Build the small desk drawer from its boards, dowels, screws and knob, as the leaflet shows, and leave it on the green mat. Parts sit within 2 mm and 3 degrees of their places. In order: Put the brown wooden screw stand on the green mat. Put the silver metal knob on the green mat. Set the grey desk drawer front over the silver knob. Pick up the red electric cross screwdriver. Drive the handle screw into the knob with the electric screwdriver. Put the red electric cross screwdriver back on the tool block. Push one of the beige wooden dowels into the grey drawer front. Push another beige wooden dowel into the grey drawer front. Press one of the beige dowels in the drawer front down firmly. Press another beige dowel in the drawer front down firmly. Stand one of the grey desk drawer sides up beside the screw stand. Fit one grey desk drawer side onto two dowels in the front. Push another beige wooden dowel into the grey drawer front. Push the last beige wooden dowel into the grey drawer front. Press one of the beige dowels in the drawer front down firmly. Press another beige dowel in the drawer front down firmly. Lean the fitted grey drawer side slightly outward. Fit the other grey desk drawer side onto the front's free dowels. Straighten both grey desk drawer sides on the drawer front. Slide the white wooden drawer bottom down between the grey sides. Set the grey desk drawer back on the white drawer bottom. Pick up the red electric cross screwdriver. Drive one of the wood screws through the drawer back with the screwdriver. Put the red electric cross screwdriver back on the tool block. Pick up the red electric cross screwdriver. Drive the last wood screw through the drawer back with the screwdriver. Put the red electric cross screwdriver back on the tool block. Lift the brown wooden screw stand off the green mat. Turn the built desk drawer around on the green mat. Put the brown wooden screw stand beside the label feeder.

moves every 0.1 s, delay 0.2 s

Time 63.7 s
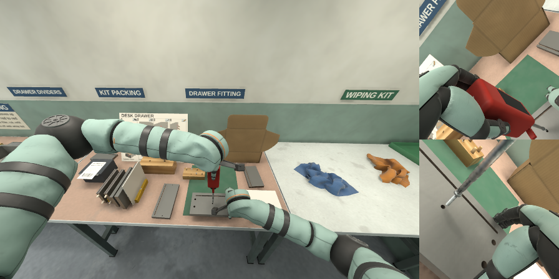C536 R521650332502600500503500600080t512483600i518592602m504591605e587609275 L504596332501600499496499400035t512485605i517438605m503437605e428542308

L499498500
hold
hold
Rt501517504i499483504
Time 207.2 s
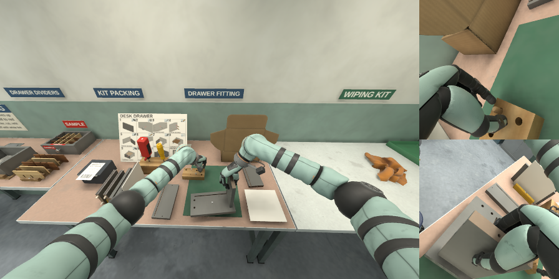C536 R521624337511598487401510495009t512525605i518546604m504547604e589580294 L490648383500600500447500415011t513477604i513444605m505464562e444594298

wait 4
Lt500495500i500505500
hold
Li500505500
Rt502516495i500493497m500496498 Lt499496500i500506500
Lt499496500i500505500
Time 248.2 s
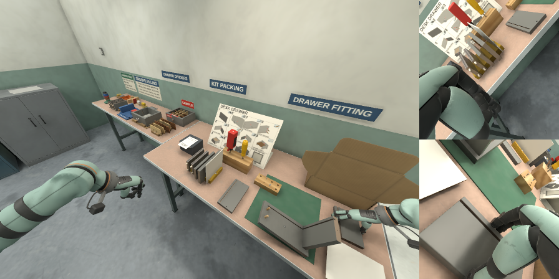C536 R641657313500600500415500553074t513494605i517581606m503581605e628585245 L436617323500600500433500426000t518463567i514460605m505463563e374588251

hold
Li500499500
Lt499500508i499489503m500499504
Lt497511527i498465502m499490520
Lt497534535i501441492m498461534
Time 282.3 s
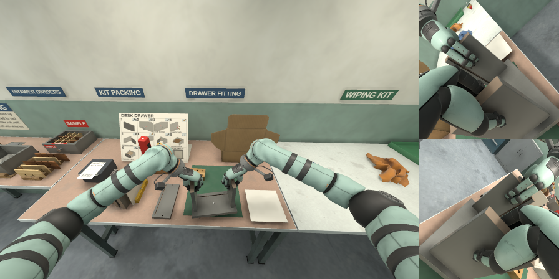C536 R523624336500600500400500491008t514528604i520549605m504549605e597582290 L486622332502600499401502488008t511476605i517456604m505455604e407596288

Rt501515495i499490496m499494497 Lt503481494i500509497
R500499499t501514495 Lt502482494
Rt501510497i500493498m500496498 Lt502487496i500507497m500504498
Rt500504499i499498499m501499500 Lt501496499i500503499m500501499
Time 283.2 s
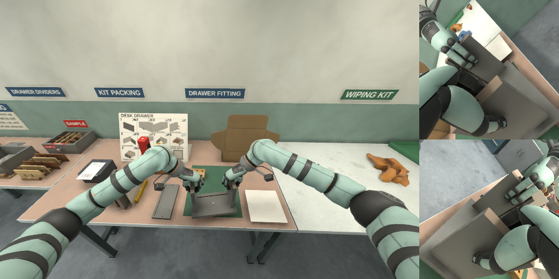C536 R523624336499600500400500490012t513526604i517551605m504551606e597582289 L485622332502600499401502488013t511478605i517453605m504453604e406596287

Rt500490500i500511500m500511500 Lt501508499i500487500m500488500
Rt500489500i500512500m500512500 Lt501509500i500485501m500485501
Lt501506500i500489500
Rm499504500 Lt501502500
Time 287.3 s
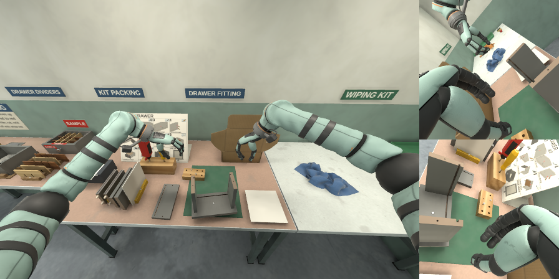C536 R537596349511597477418522554020t513523605i517556605m503556605e600556293 L466595352527596502404527491040t513487604i517434605m504435605e401584291

R515516505496516495500
R515525502496516495500
R516532501496517495500
R517535500496517496500
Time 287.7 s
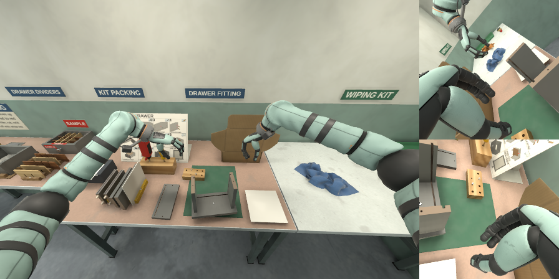C536 R543600353511594468436531570021t513523605i517556605m503556605e600554293 L466595352527596502404527490040t513487604i517434605m504435605e401584291

R517536500496516496500
R517536500496516495500
R517535501497516495500
R517535500497516495500
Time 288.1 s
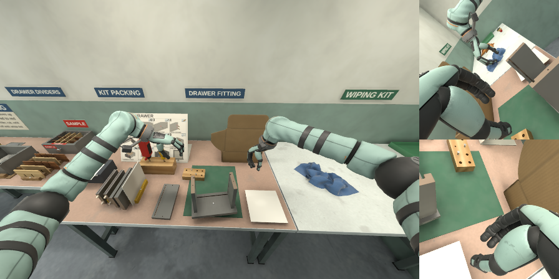C536 R550615353508591459458540581021t513523605i517556605m503556605e600559293 L466595352526596502404527490040t513487604i517434605m504435605e401584291

R517535500496516495500
R516535500496516495500
R516534500497516496500
R513528500497513496500
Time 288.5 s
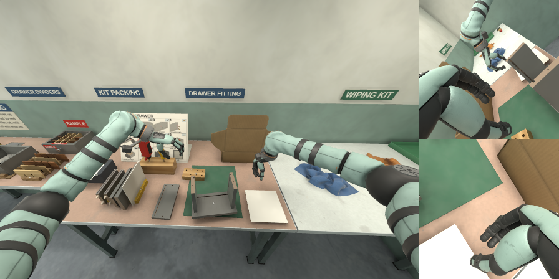C536 R558632353503587452482548586021t513523605i517556605m503556605e599565293 L466595352526596502404527490040t513487604i517434605m504435605e401584291

R509518500498509497500
R505509499499505498500
hold
R500498498
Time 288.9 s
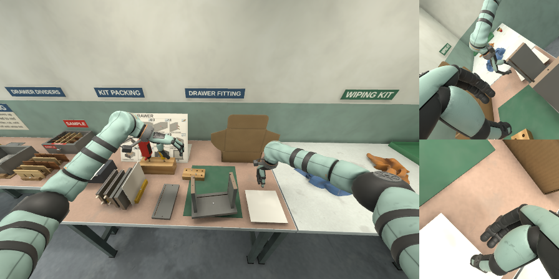C536 R563644354498585447502553585021t513523605i517556605m503556605e596571293 L466595352526596502404527490040t513487604i517434605m504435605e401584291

hold
R500499499
R499505499
R498511498
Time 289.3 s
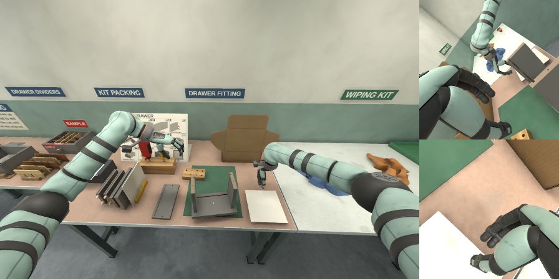C536 R564645354498585447504553585021t513523605i517556605m503556605e595572294 L466595352526596502404527490040t513487604i517434605m504435605e401584291

R499514498
R500515498
R500513496
R500509494
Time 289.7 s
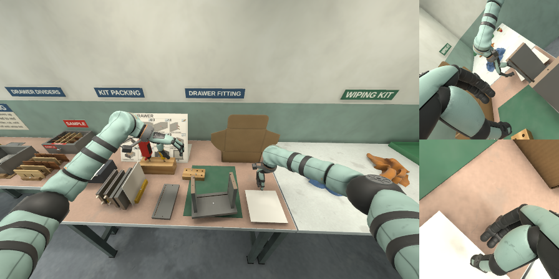C536 R563650354498585447504553585021t513523605i517556605m503556605e594574294 L466595352526596502404527490040t513487604i517434605m504435605e401584291

R500505493
R500501493
R500500493
R500500494
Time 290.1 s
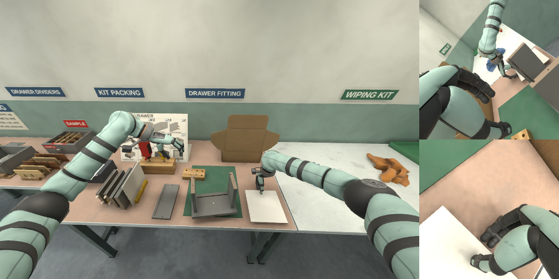C536 R563655352498585447503553585020t513523605i517555605m503556605e594577293 L466595352526596502404527490040t513487604i517434605m504435605e401584291

R501500496i501501500m500500501
hold
Ri501502500
R500500498
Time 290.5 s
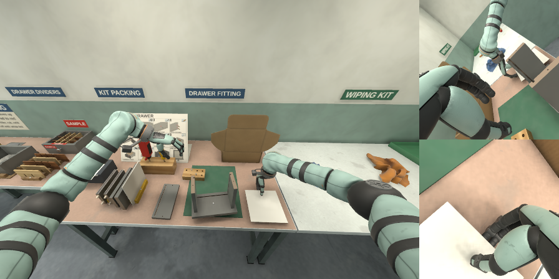C536 R563655350498585447504553585020t513523605i518555605m503556605e595577292 L466595352527596502404527490040t513487604i517434605m504435605e401584291

Rt500504499i500499500m500498500
Rt500507499i500497500m500495500
Rt500506500
Ri500497500m500495500
Rt500498500i500502501m500497500
Rt500504498i499499499m500499499
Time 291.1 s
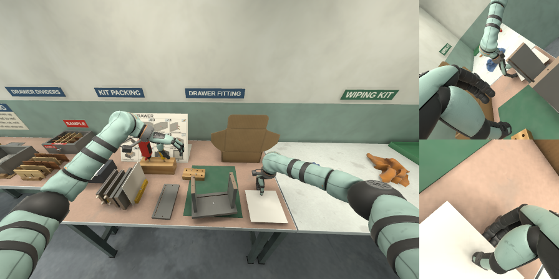C536 R563655350498585447504553585013t513527604i518553605m504551605e595577292 L466595352526596502404527490040t513487604i517434605m504435605e401584291

Rt500508498i499497499m500499499
Rt501509498
Rt501507498
Rt501507498i500497499m500498499
Ri500496499m500497499
R500498499
R501494500498500500500
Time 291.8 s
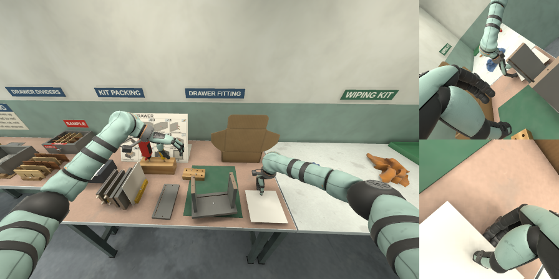C536 R563655350498585447504553585010t513528604i517552605m503550605e595577292 L466595352526596502404527490040t513487604i517434605m504435605e401584291

R501489501495500501500
R501482502493500501500
R501475503492500500500t500505499i500496499m500497499
R501470502t499503499e494483507
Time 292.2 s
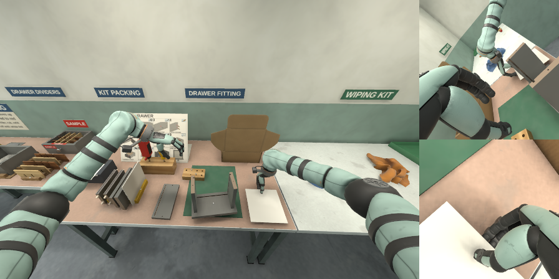C536 R563652350497582442503558582006t513531603i517551604m503549605e594576293 L466595352526596502404527490040t513487604i517434605m504435605e401584291

R500468499m500497499
R501468497505500500500t499503500
R501470496509500500500
R500474495511500500500t500503499m500498499
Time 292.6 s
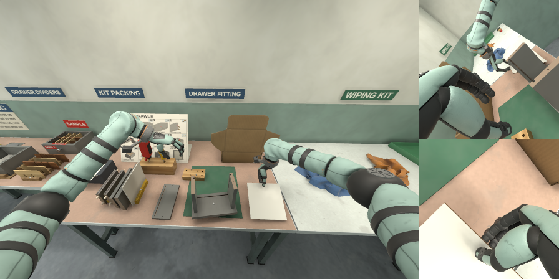C536 R564640351498579439503561579002t513533603i518548604m503547605e593570295 L466595352527596502404527490040t513487604i517434605m504435605e401584291

R500478495511500500500t500503499i500498500m500497499
R500481494511500500500
R500484494512500499500
R500487494512500500500t500503499
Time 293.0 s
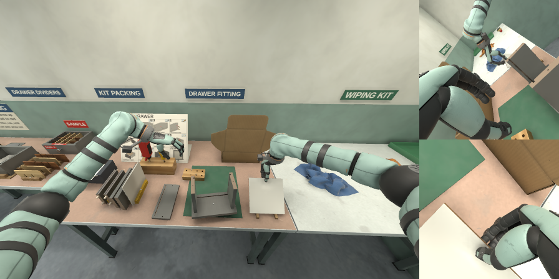C536 R564630350498588453503547588001t513534603i518547604m503547605e603562291 L466595352526596502404527490040t513487604i517434605m504435605e401584291

R500488493511500500500t500504499m500497499
R500490493511500500500
R499491493511500500500i500498499
R500491493511500499500
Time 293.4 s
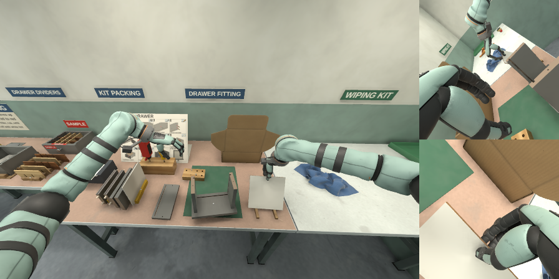C536 R564625348499595470504530595000t513534603i518547604m503546605e611558285 L466595352527596502404527490040t513487604i517434605m504435605e401584291

R500492493512500499500m501497499
R499493493511500500500
R499493494509500500500
R500495496507500500500
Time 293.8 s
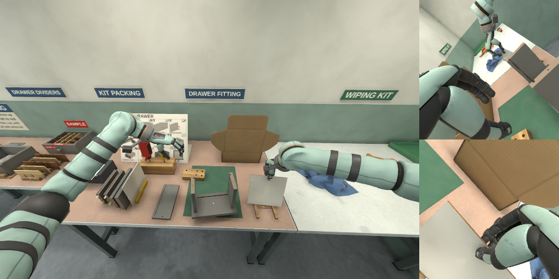C536 R564622346500599487504513599000t513534604i518547604m503546605e616557280 L466595353527596502404527490040t513487604i517434605m504435605e401584291

R500496497504500500500
R500497498502500500500
hold
hold
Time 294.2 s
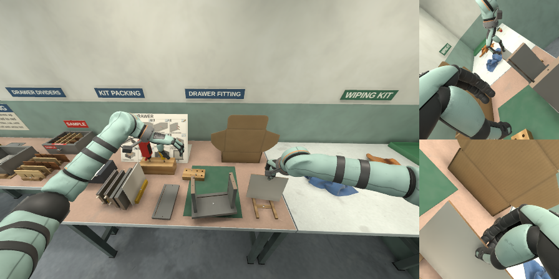C536 R563620346500600496504504600000t513534604i518547604m504545605e618557277 L466595353526596502404527490040t513487604i517434605m504435605e401584291

R500499498t500503499m500499499
R500500498t500501500i500499500m500499500
Rt500499500i500501500m500501500
R500500499t500499500i500502500m500502500
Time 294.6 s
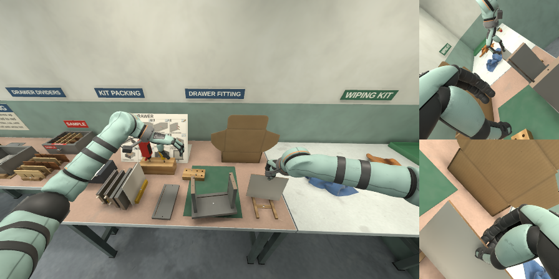C536 R563620345500600497504503600000t513533604i518547604m504545604e619557276 L466595353526596502404527490040t513487604i517434605m504435605e401584291

R500503499t500498500i500502500m500502500
R500506499t500498500i500502500m500502500
R500507499t500497500i500502500m500504500
R500506499t500497500i500502501
